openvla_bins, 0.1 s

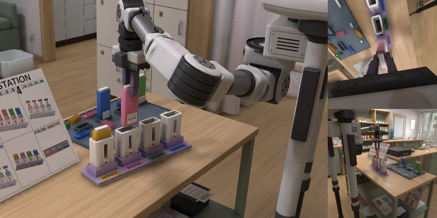R -95 -55 1299, -4 92 39, 68 32 -66, 21. Base. Camera 702, 5 -92 -39

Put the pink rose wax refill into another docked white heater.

127 130 127 128 128 128 0 128 128 128
